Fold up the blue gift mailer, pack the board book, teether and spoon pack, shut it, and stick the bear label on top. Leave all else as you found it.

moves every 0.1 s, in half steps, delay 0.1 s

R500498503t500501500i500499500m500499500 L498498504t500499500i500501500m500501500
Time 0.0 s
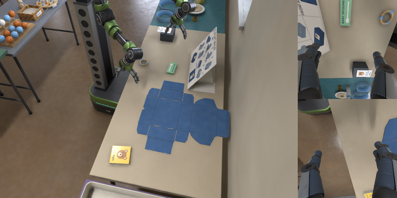C550 R459790538500600500595500468126t500425646i512574647m488574647e425711599 L544758618500600500405500532126t500575645i512426647m488426647e501676670

R522496511504492492500t500509500i500491500m500491500 L517504505487510497500t500491500i500509500m500509500
R556492524506480479500t500512500i500488500m500488500 L543512506467528491500t500488500i500512500m500512500
R586486536510470468500t500511500i500489500m500489500 L568516514453542484500t500489500i500511500m500511500
R598478544512466464500t500510499i500490499m500490499 L579512524447548479500t500489500i500511500m500511500
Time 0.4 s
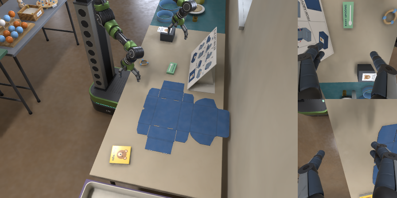C550 R463789540505600502596496472116t500433646i512566647m488566647e425711599 L547759618501600493408504538117t500568646i512434647m488434647e501678672

R598470544514466466500t500511500i500489500m500489500 L580504541450552473500t500489500i500511500m500511500
R595466544513468469500t500511500i500489500m500489500 L576494556452552469500t500489500i500511500m500511500
R592460544515468470500t500512500i500488500m500488500 L570484577458554464500t500489500i500511500m500511500
R589454544515468470500t500511500i500489500m500489500 L562474599463554461500t500489500i500511500m500511500
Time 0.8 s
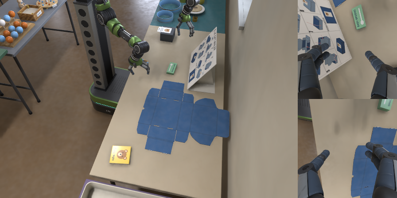C550 R483784549525596515597475494087t500447646i512551647m488551647e427711601 L564760624509590456430537561088t500553646i512448647m488448647e501687684

R589448544515470470500t500511500i500489500m500489500 L550466616470550460500t500489500i500511500m500511500
R585446545514470473500t500511500i500488500m500488500 L536462628476546460500t500489500i500511500m500511500
R584440543514470473500t500501500i500499500m500499500 L524460632481542464500t500493500i500506500m500506500
R582436544515468475500t500509499i500493499m500493499 L514460635486540467500t500492499i500506499m500506499
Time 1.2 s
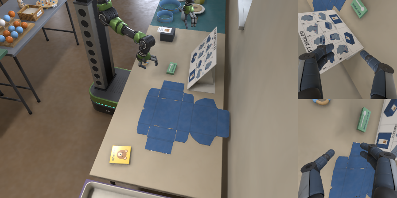C550 R500775557537588529591459509061t500460646i512538647m488538647e430710600 L573753645513577437462562569062t500540646i512461647m488461647e494698700

R580434541513468474500t500504500i500496500m500496500 L510462636492536471500t500497500i500504500m500504500
R578432540513466474500t500505500i500495500m500495500 L507466636496532475500t500492498i500506499m500506499
R575428539511466473500t500507499i500494500m500494500 L510472636496530480500t500482496i500514498m500514498
R574426538510464471500t500517496i500487498m500487498 L514478638496528485500t500496500i500503500m500503500
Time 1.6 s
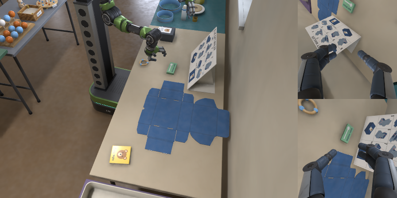C550 R515763564543579545580444523052t500465646i512534647m488534647e436708597 L575747669511571431490570570049t500533645i512467646m488467646e487704712

R572426535506460467500t500501500i500499500m500499500 L521486637495526491500t500504502i500498501m500498501
R569428532503456462500t500495501i500503500m500503500 L531492637493524498500t500510502
R566436524497456458500 L540496635488522504500
R558448518493456457500 L548496633483520511500
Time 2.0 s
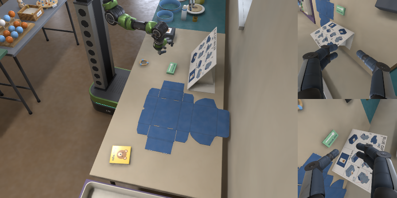C550 R528750571545568559558428539045t500469645i512531646m488531646e442705595 L580744694502568427504573568048t500533646i512468647m488468647e490703721

R542464510492466465500 L539496602485514510500
L521494558
L502496519
hold
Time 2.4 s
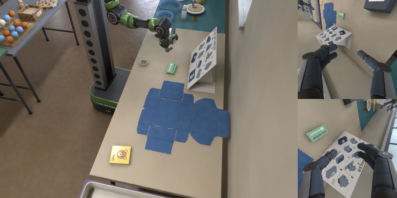C550 R536744573545562564536421550050t500466645i512533646m488533646e445704594 L586744710493561421506579561050t500534645i512467647m488467647e503694730

hold
hold
hold
hold
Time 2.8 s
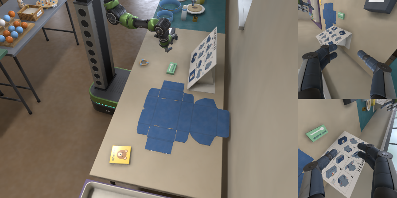C550 R535744573545562564536421550050t500466645i512533646m488533646e445704594 L586744710493562422506579561050t500534645i512467647m488467647e503694730

B500497500
B500491501
B501484502
B501478503
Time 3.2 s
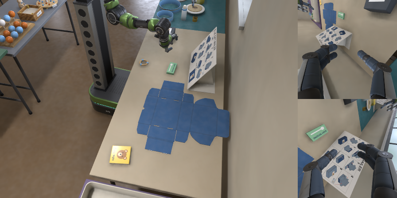C550 R535744572545562564536421551050t500466645i512533646m488533646e444704593 L585744709493561421505579561050t500534645i512467647m488467647e502694729

B501473503
B502468504
B502462505
B502457506
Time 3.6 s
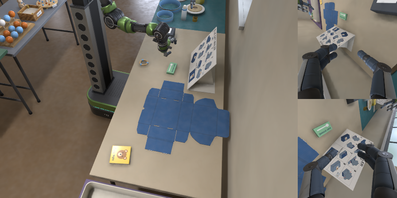C550 R533744560545562565535421551050t500466645i512533646m488533646e442704582 L581744698494562421505579561050t500534645i512467647m488467647e499694719

B502453506
B503449506
B503444507
B503440508
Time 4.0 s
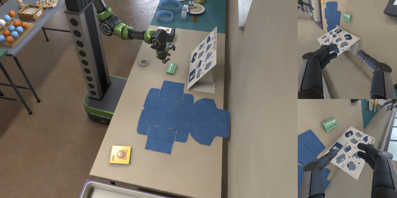C550 R529744542543562566534421551050t500466645i512533646m488533646e438704563 L575744681496561421504579561050t500534645i512467647m488467647e492694701

B503437508
B503435508
B504433508
B504431509
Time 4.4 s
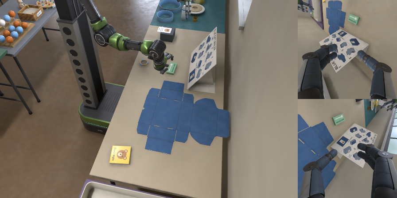C550 R525744518542562567533421552050t500466645i512533646m488533646e434704538 L567744658498562421502579562050t500534645i512467647m488467647e484694677

B504430509
B503429509
B503428509
B504429509
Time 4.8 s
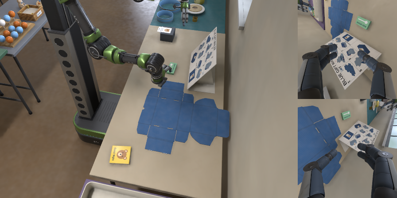C550 R521744492540562568531421553050t500466645i512533646m488533646e429704509 L560744633500562421501579562050t500534645i512467647m488467647e476694649

B504430509
B504431509
B503433509
B503436508
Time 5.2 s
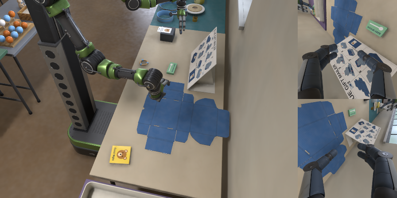C550 R518744465538562569530421554050t500466645i512533646m488533646e425704480 L552744607502562421499579562050t500534645i512467647m488467647e468694621

B503438507
B503441507
B503445507
B503449507
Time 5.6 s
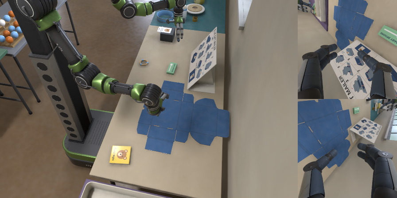C550 R515744442536561570529421554050t500466645i512533646m488533646e423704454 L547744585504562421497579562050t500534645i512467647m488467647e462694596

B502454506
B502459505
B502463504
B502468504
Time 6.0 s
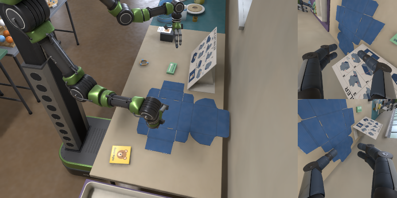C550 R514744424535561571528421555050t500466645i512533646m488533646e421704434 L543744568505562422496579562050t500534645i512467647m488467647e458694578

B501475504
B500481503
B500486502
B501492501
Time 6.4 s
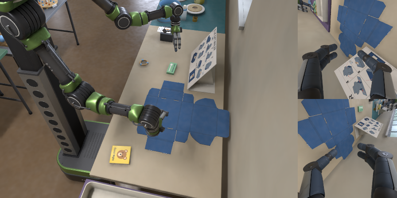C550 R513744415534561571527421555050t500466645i512533646m488533646e420704423 L541744559506562422496579562050t500534645i512467647m488467647e456694567

hold
hold
hold
hold
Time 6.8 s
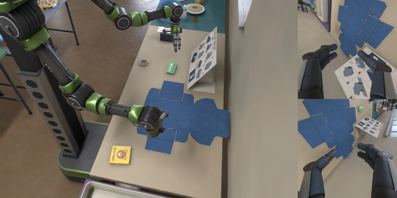C550 R513744415534562571527421555050t500466645i512533646m488533646e421704421 L541744559506562422496579562050t500534645i512467647m488467647e456694565

hold
hold
R479498486500504500500
R464498478500508500500
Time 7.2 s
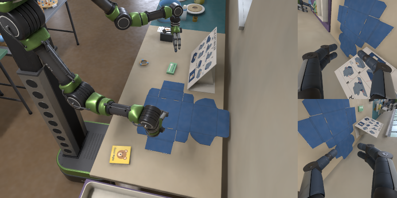C550 R513744415534562571527421555050t500466645i512533646m488533646e421704421 L541744559506562421496579562050t500534645i512467647m488467647e456694565

R466498481
R482498491
hold
hold
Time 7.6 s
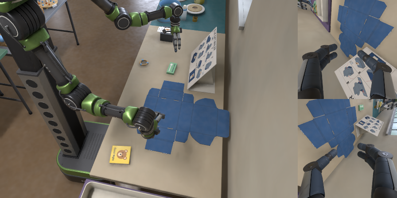C550 R509744412537562570529421554050t500466645i512533646m488533646e416706422 L541744559506562421496579561050t500534645i512467647m488467647e456694565

hold
R497500500
R497504500 L497502500
R497512500e502514499 L497512500e503512500
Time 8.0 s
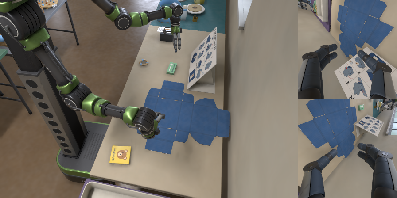C550 R509744412537562570529421554050t500466645i512533646m488533646e417706422 L541744559506562421496579562050t500534645i512467647m488467647e456694565

R497524500e502528499 L497524500e503526500
R497536500e502542499 L497538500e503540500
R499546498e502546499 L499546498e503544500
R499558498e502548499 L497556500e503546500
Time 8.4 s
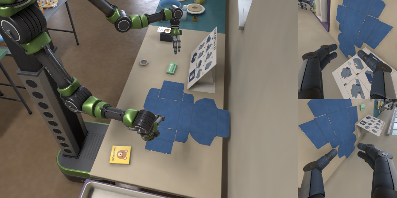C550 R509749412537562570529421554050t500466645i512533646m488533646e416710422 L541749559506562422496579562050t500534645i512467647m488467647e456698565

R497560500e500548500 L497558500e503546500
R497556500e500548500 L497554500e503546500
R497550500e502548499 L497550500e503546500
R497548500e502548499 L497548500e506546501
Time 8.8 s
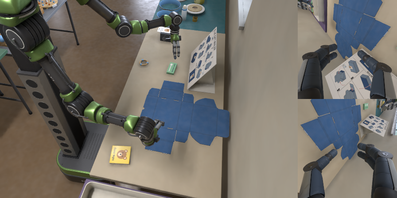C550 R509759412537562570529421554050t500466645i512533646m488533646e416719422 L541759559506562421496579561050t500534645i512467647m488467647e456707565

R498544501e502548499 L497546500e504546502
R498546501e502548499 L500546500e506546501
R498546501e502548499 L500544500e503546500
R497548500e502548499 L497546500e503546500
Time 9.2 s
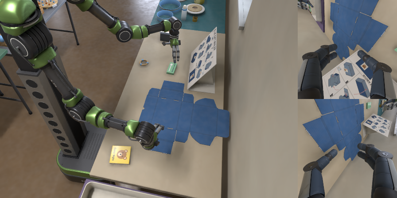C550 R509769412537562570529421554050t500466645i512533646m488533646e416728422 L541769559506562421496579561050t500534645i512467647m488467647e456716565

R499546498e502548499 L497544500e503546500
R499546498e502548499 L497548500e503548500
R499548498e502550499 L497548500e503548500
R497550500e502550499 L497550500e503548500
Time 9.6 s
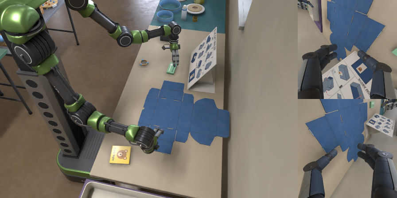C550 R509778412537562570529421554050t500466645i512533646m488533646e416737422 L541778559506562421496579561050t500534645i512467647m488467647e456725565

R497548500e502550499 L497548500e503548500
R497548500e502550499 L497548500e503548500
R497548500e502550499 L497548500e503548500
R497548500e502550499 L499546498e503548500
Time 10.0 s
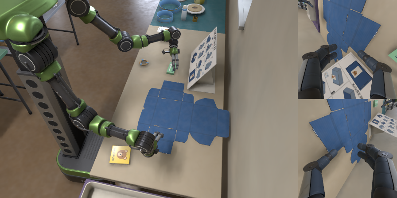C550 R509787412537562570529421554050t500466645i512533646m488533646e416746422 L541787559506562421496579561050t500534645i512467647m488467647e456734565

R498548501e502550499 L500548500e504548499
R500548500e502550499 L500548500e503548500
R500544500e502550499 L497544500e503548500
R499534498e502546499 L497534500e503546500
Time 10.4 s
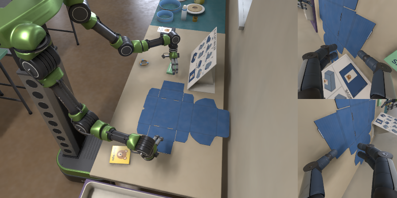C550 R509795412537562570529421554050t500466645i512533646m488533646e416755422 L541795559506562421496579562050t500534645i512467647m488467647e456744565

R497522500e502534499 L497522500e503532500
hold
R497504500
hold
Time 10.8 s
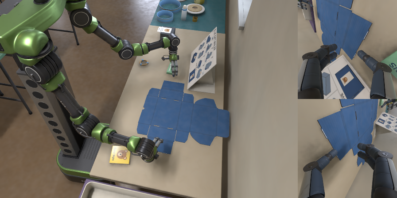C550 R509800412537562570529421554050t500466645i512533646m488533646e417762422 L541800559506562421496579562050t500534645i512467647m488467647e456751565

hold
hold
R501520504498502501500 L502520480503504500500
R502540509497502500500 L507540464503508500500
R502544512496502501500 L505544462504508502500
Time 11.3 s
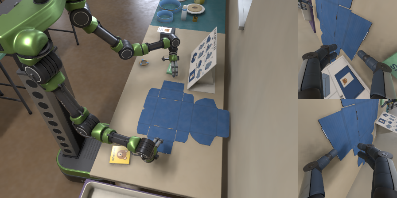C550 R509802412537562569530422555050t500466645i512533646m488533646e417762422 L541802557505562422496578562050t500534645i512467647m488467647e456750565

R502534512496500501500 L501532476506504501500
R502516512 L497516484
R501506514 L494508487
R500502516 L493504485497500500500
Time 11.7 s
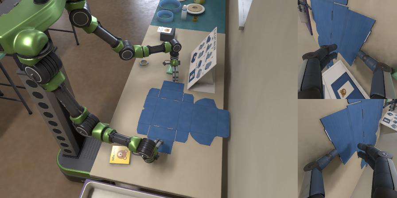C550 R510807414537564568530423556048t500468645i512533646m488533646e416762423 L542807553502564423498577564048t500533645i512467647m488467647e457750562

R501500514504500499500 L493500485494500499500
R500494510512500496500t500497500 L494494489487500500500
R497488505517500492500 L495488494482500499500t500501501
R494484502522500490500t500500501 L494484499474500500500
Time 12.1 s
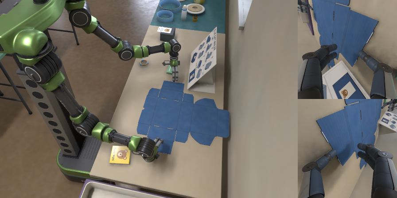C550 R510806415538562569529421554052t500463645i512533646m488533646e416762423 L542806552503562421498579562052t500537645i512467647m488467647e457750562

R492482499524500488500t500503501 L493482501473500501500t500497501
R489486496520500489500 L488486494480500501500
R484492490t500508500 L482492484487500500500t500493500
R476498483t500509499 L472498471t500491500
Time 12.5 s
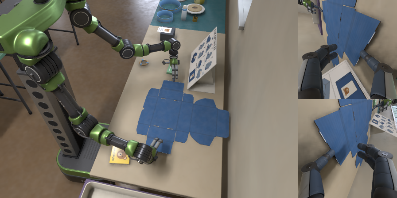C550 R509804414541551575524414545056t500459646i512533646m488533646e414763422 L541803552503552415499585552056t500540646i512467647m488467647e457749565

R470500478t500510499 L467498465t500490500
R471500480t500511499 L467500465t500489499
R476496486t500511499 L472498469t500489499
R486484499507500499500 L480484475493500501500t500489499
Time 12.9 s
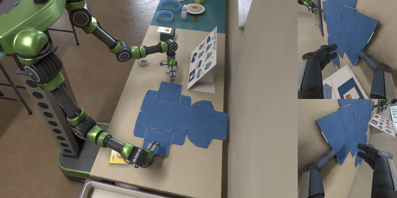C550 R504803409542551575524414545053t500463645i512533646m488533646e412763421 L536803548503551414499586551054t500538646i512467647m488467647e452753563

R495468509510500497500t500510499 L487470477488500502500t500489499
R500458523t500510500 L489460473t500488499
R505458532 L489458468t500489498
R506464536 L490464462
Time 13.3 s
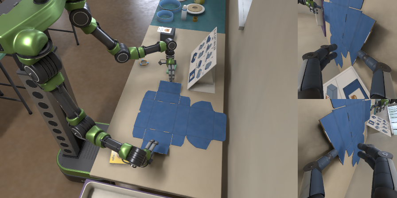C550 R503798410542549576523413543046t500469645i512533646m488533646e411764421 L534798545503549413499587549047t500531645i512467647m488467647e450755562

R505470532 L492470468
R503478526t500500501 L493480475t500500501
R502486519t500498501 L493486482t500503501
Rt500496501 L495494491t500505502
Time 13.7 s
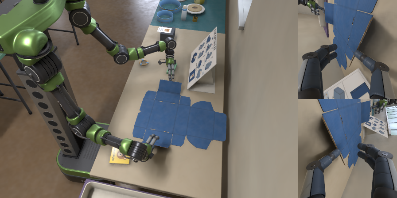C550 R504793414542548577523412542042t500474645i512533646m488533646e411764422 L533793541503548412498588548041t500526644i512467647m488467647e448756560

R500502503t500494500 L497500497t500506502
R497512493t500493500 L499512508t500507502
R494524479498500501500t500493501 L502524519503500500500t500508502
R492536471494500505500t500493501 L505538529507500499500t500508501
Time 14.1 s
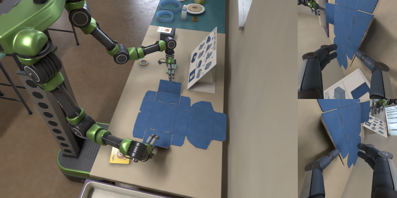C550 R504793414542548577522412542045t500471645i512533646m488533646e411764422 L534792541503548412498588548044t500528645i512467647m488467647e449756560

R491540466489500506500t500494501 L506542533511500501500t500509501
R490528462491500505500t500495501 L507530538511500501500
R487508459493500503500 L507508541
R490498469t500501500 L504496530504500499500t500499500
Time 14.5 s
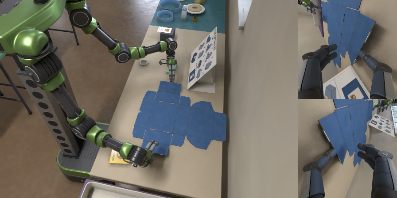C550 R503799407541553574525415547052t500463646i512533646m488533646e412763421 L536799548503553415498585553053t500537646i512467647m488467647e450755561

Rt500503499 L500496516t500497500
R497498497
hold
hold
hold
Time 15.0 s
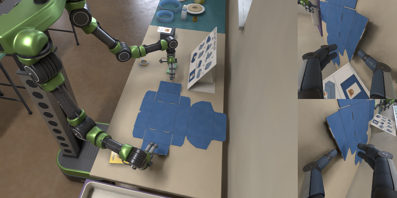C550 R502799404540554574526416548050t500466645i512533646m488533646e412763419 L536799551503554416498584554051t500535646i512467647m488467647e452754563

hold
hold
R496498501 L497496500
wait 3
R529476517498498501500 L517476471501502502500
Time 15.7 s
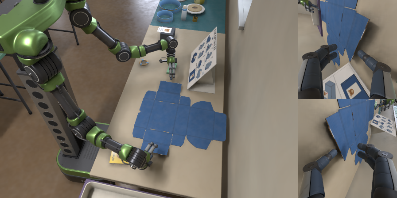C550 R501799404540554574526416548050t500466645i512533646m488533646e412763419 L536799551503554416498584554050t500535646i512467647m488467647e452754563

R562456532498496501500 L538456441503504500500
R589452546497494503500 L558452419504506499500
R599466549497492503500 L565468412503508500500
R601490549496492501500 L571492409503508500500
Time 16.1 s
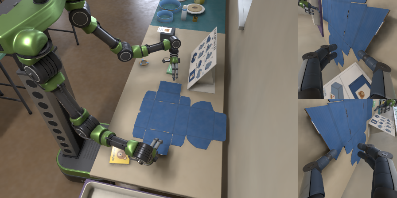C550 R510793409538555574526417549050t500466645i512533646m488533646e419760418 L542793542501556417499583556050t500535646i512467647m488467647e457751560

R600512548496492501500 L570514412504508499500
R593536548496494501500 L563538416504506499500
R582548544496494501500 L554548423504506499500
R551540531 L531538446
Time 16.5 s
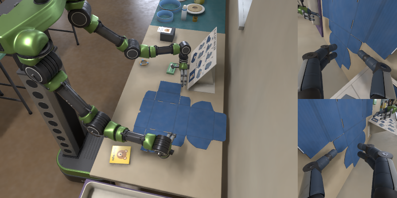C550 R529795418533558575524418552050t500466645i512533646m488533646e434752418 L555795526496557418502582557050t500535646i512467647m488467647e470740554

hold
R503504503 L498504494
hold
hold
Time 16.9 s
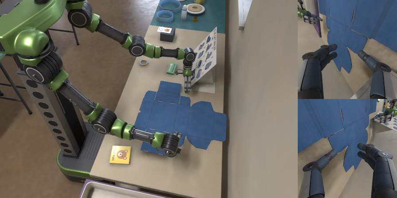C550 R536800422532559575523419554050t500466645i512533646m488533646e440748418 L559800519495558419503581558050t500535646i512467647m488467647e477732551

hold
hold
hold
R499498498
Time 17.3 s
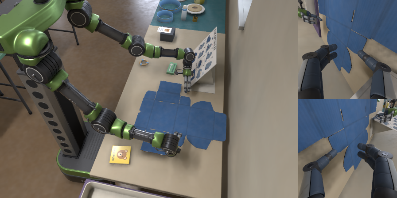C550 R536800422532559574523419554050t500466645i512533646m488533646e440748418 L559800519495558419503581558050t500535646i512467647m488467647e477732551

hold
hold
hold
R499520506494498502500 L496516495507500499500
R500538510490498503500 L495534491513500497500
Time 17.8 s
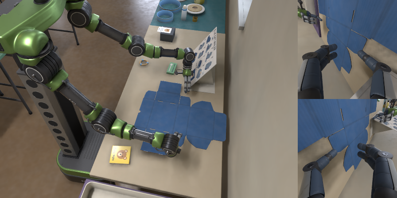C550 R536800421532559574523419554050t500466645i512533646m488533646e440747418 L559800520495558419503581558050t500535646i512467647m488467647e477732551

R501542514488498504500 L494540487513500497500
R501530514 L496530488509500498500
R500516513 L494516487
R500506513 L493506488
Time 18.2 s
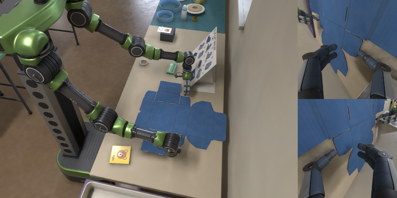C550 R537807423530564571524423559050t500466645i512533646m488533646e442747420 L559807518496564423504577564050t500534646i512467647m488467647e477732549

R500502516t500498501 L491502486t500502500
R501502514504500499500 L493502488496500501500t500503500
R500500510509500498500t500497501 L494500489490500500500
R499500508513500494500t500497501 L494498492486500501500t500503500
